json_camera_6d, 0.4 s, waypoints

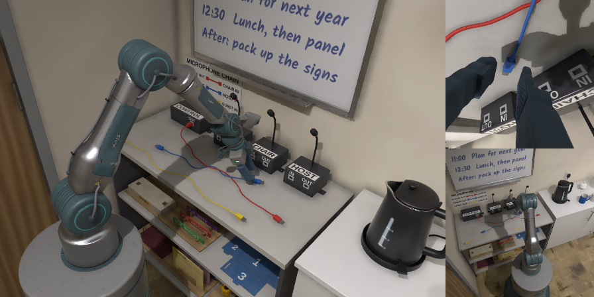R 105 76 1366, 39 63 68, 15 -77 62, 32. Base. Camera 1663, 3 -82 -57
{"arm": {"position": [0.105, 0.076, 1.366], "rotation": [-0.910, 0.141, 0.390, 0.148, -0.767, 0.624], "gripper": 0.032}, "base": [0.000, 0.000, 0.000]}

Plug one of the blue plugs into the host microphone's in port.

{"arm": {"position": [0.113, 0.088, 1.377], "rotation": [-0.909, 0.139, 0.392, 0.153, -0.766, 0.624], "gripper": 0.025}, "base": [0.000, 0.000, 0.000]}
